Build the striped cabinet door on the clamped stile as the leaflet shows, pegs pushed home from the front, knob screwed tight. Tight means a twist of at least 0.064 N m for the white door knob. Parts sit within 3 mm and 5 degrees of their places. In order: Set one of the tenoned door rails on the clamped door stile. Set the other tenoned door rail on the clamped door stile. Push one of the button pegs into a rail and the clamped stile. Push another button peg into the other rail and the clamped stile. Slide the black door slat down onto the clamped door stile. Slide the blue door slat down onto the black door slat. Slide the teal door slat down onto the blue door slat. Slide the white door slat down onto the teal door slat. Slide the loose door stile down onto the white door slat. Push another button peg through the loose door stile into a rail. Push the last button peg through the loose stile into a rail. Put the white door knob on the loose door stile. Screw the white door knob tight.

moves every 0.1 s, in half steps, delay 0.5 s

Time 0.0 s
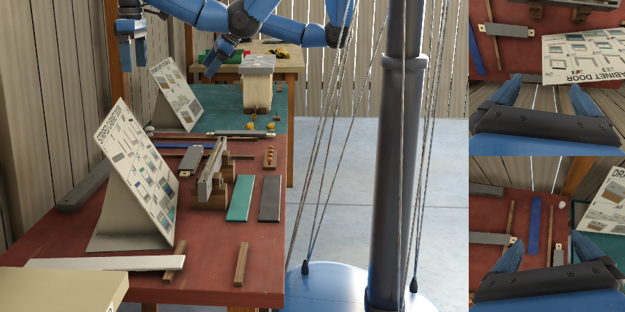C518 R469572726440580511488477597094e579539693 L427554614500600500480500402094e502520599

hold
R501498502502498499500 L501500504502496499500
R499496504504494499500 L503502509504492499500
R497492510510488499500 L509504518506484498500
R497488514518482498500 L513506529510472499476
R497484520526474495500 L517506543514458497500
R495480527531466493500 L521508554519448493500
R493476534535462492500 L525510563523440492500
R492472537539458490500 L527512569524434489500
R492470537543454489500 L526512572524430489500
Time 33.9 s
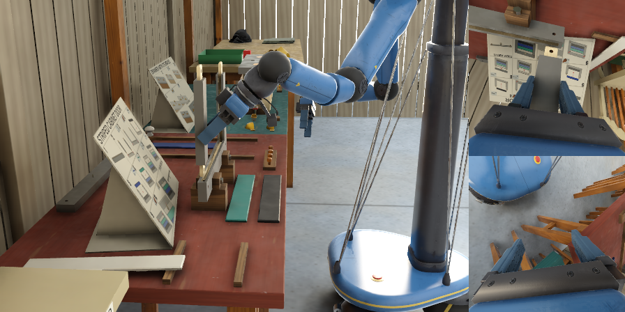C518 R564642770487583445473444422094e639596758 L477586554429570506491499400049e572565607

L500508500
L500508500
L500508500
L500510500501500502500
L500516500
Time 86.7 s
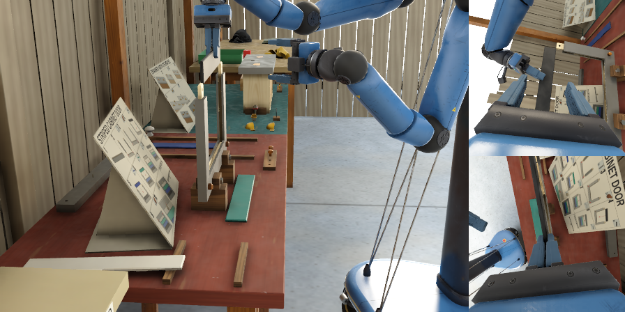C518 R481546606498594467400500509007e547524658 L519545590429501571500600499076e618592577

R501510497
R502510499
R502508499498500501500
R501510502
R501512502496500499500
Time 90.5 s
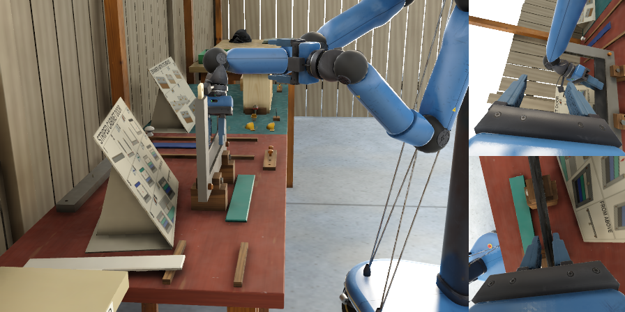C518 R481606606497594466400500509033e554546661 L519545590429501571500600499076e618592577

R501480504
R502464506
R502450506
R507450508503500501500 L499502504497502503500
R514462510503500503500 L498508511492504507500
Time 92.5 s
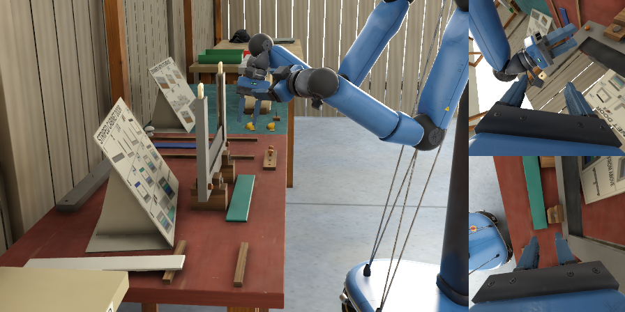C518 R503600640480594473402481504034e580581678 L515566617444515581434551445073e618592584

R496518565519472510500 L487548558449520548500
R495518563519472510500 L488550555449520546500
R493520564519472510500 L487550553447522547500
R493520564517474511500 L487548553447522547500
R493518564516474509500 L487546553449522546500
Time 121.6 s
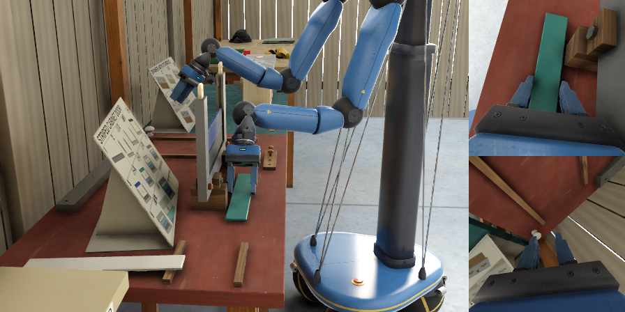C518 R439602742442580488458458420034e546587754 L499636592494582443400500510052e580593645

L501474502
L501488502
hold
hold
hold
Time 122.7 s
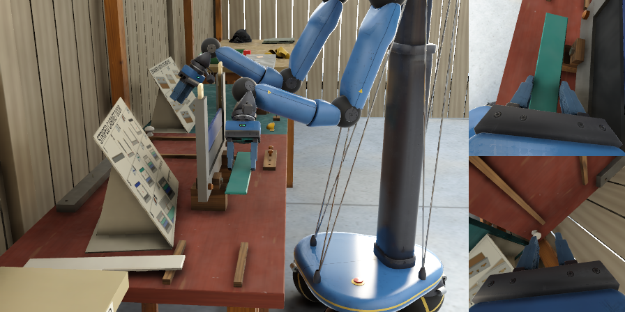C518 R439602742442581488458458420034e546587754 L499620594494582443400500509052e578592645

R525454408478512480500 L504452511549474536500
R526452401476512481500 L500448511553470536500
R528450399476512481500 L495448510555466535500
R528450401475512479500 L491448510556464533500
R529450403477512478500 L488450508557462528500
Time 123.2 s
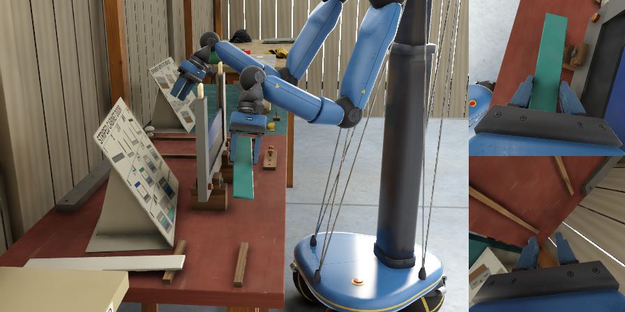C518 R442596729447583482450453427037e543585751 L501615595485592463402482495052e579592642

R529452403478512480500 L488452508559460523500
R529450403478514480500 L488452508561462516500
R530448404478514480500 L488450508562464512500
R531448404478512480500 L491450510564464507500
R533448401477512478500 L493446509565466504500
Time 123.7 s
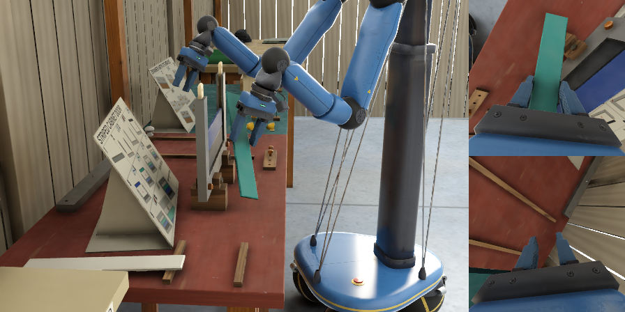C518 R449582702460586468433449446037e535579741 L499601598460591503419466451052e579591634

R533446401479514478500 L496444508566470500500
R533444401479514478500 L499440504568472495500
R534444399479514478500 L501438504569474492500
R534444399479516478500 L503436501569476490500
R538442399479516476500 L504434501570476488500
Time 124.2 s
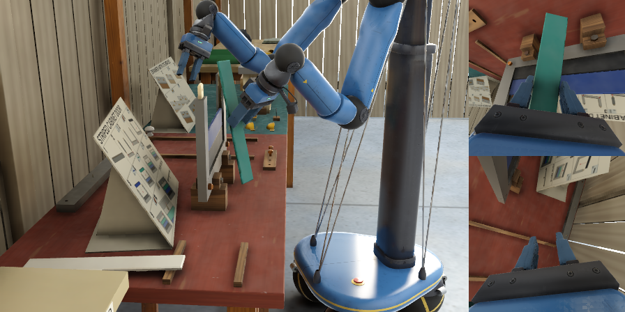C518 R456569674472585455418454465037e529570730 L496587601443574535447500415052e578589626

R541442400480514475500 L502434499570478488500
R543442400481514477500 L501432497570480488500
R543444402481514477500 L501432496570480488500
R541448407481514477500 L500438494566482487500
R538452416484514478500 L500444494560486489500
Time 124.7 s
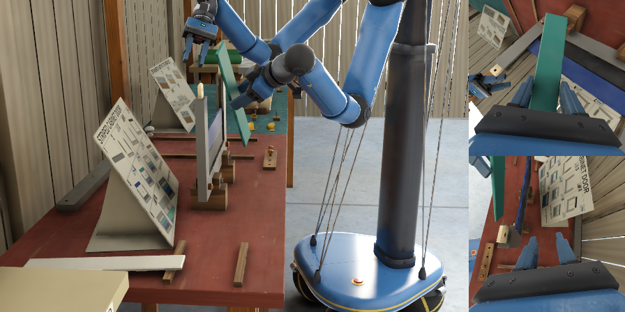C518 R465554646482579442406469486037e526560716 L496570602435547560472558424052e578586619

R531460432488512483500 L494452496550490491500
R524468447489508487500 L486462497538492493500
R518478466493504492500 L470474498526494495500
R510488481496502495500 L456486501516496498500
R503494490497502497500 L448494504508498499500
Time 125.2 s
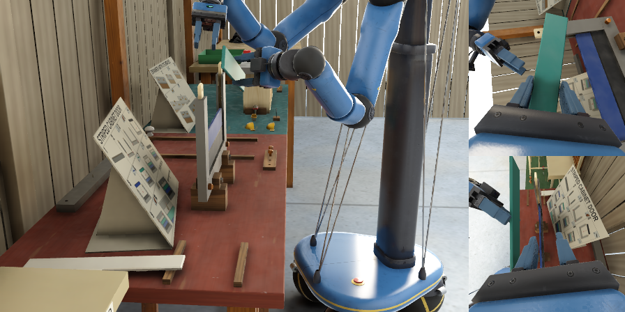C518 R476539619491571431401490503037e527548703 L497553600427515567493596472052e580585616

L448498504
R501504502501500502500 L463498503
R501510502504500501500 L480500503
R503524501513500500500
R503536501518500498500 L500498500
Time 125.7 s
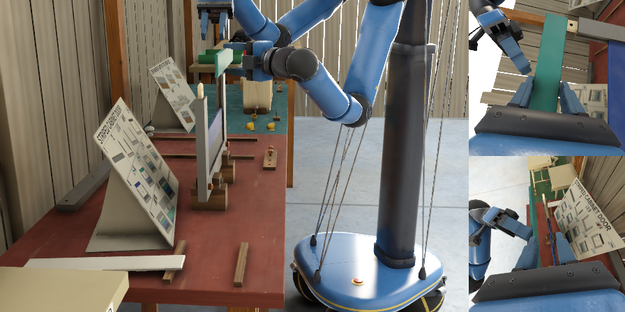C518 R481532608493567426400500509037e529542697 L489545600424500565500600499052e578585616

R501534502516500498500
R501524502511500500463
R501512502506500500500
hold
hold
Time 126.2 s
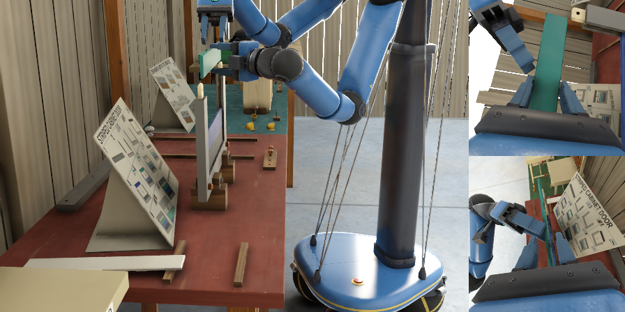C518 R481536608493572431400500509037e529541696 L482545601424500565500600499052e573583615

hold
hold
hold
hold
hold
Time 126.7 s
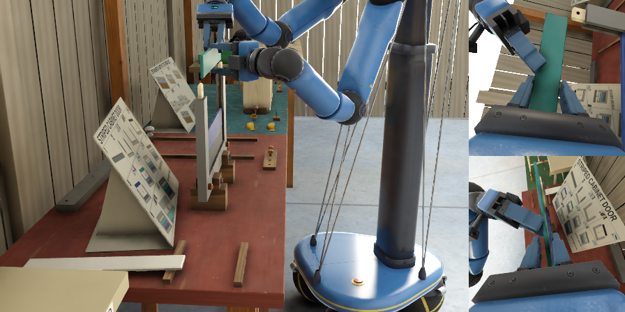C518 R481541608494577436400500509018e530540695 L482545601424500565500600499052e573583615

hold
L500500500500500500524
hold
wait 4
L504498501
L511498496
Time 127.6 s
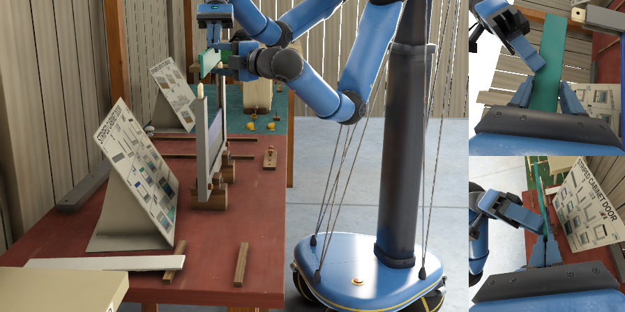C518 R481541608494577436400500509007e530540695 L482545600424500565500600499056e573583615

L522500490
L533500484
L543498483
L548498487
L554500491
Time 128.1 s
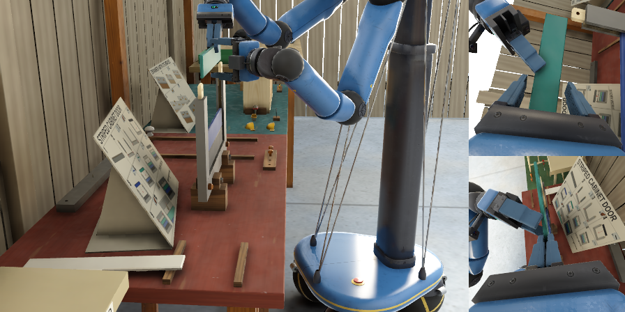C518 R481541608494577436400500509007e530540695 L482545600424500565500600499076e574583615

L563498492
L573498491
L582500492
L578500493
L564498494
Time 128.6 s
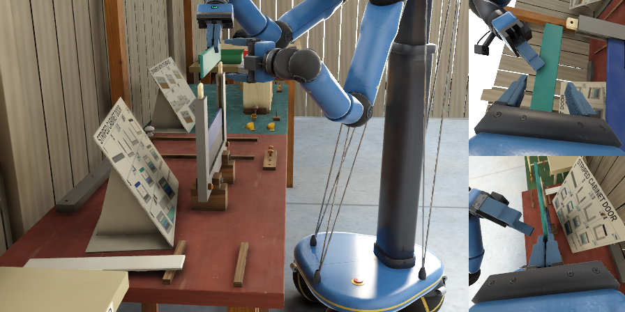C518 R481541608494577436400500509007e530540695 L493545596424500565500600499076e578584614

L547498496
L529500498
L515500499
hold
hold
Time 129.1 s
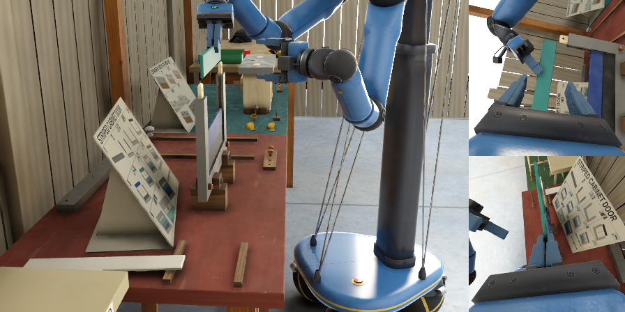C518 R481541608494577436400500509007e530540695 L513545593424500564500600499076e587587616

hold
R499502503
R497508503503500501500
R499514503
R500520500502500499500
R500526500502500499500
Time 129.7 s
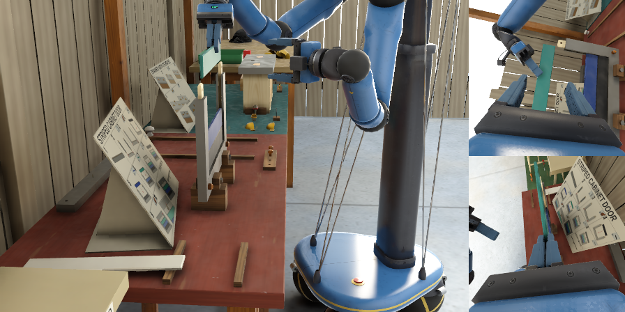C518 R481541608494577436400500509007e530540695 L519545593424500565500600499076e590588616

R500530500502500499500
R500528500502500499500
R500522500
R502514499
R502512499
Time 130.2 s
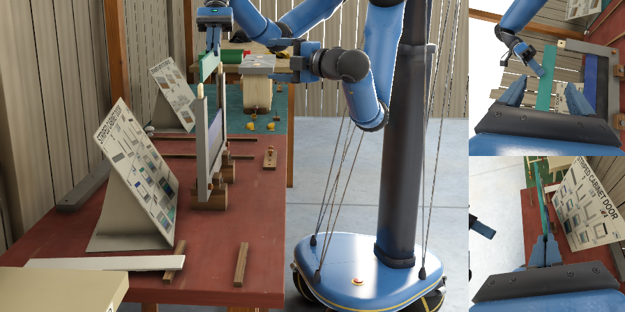C518 R481544608494578437400500509007e530541695 L519545593424500565500600499076e590588616

R500510500
R500510500
R500510500
R501510502498500501500
R501512502496500501500
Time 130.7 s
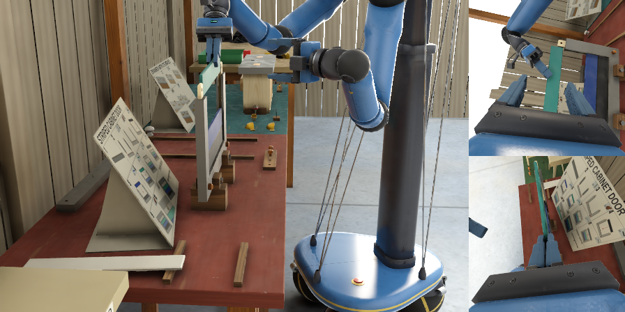C518 R481551608494578438400500509007e531544696 L519545593424500565500600499076e590588616

R501516504496500501500
R501524504496500501500
R501534502
R500550500
R500562500
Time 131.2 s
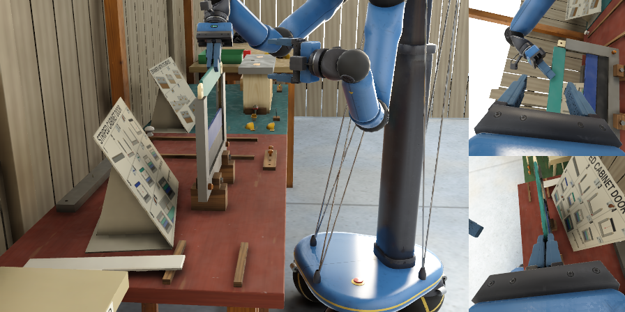C518 R481554608494578438400500509007e532545697 L519545593424500565500600499076e590588616

R500560500
R500550500
R503538501
R503528501
R500516500
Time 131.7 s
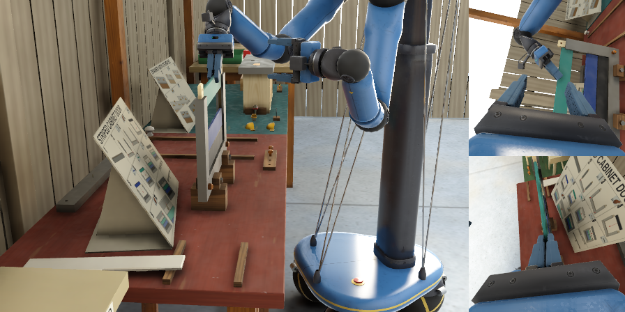C518 R481563608494577436400499509007e534551699 L519545593424500565500600499076e590588616

R500510500
hold
hold
R500502500499500498527
hold
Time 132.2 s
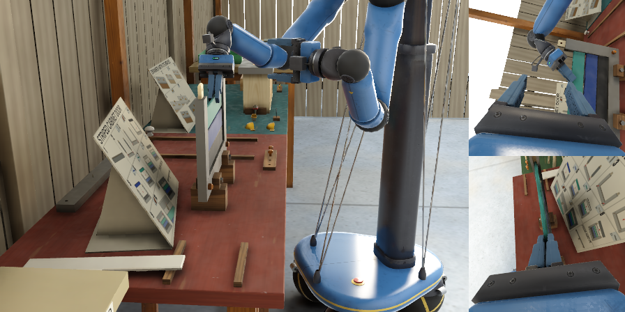C518 R481576608494577436400499509007e536557702 L519545593424500565500600499076e590588616

hold
hold
hold
hold
hold
hold
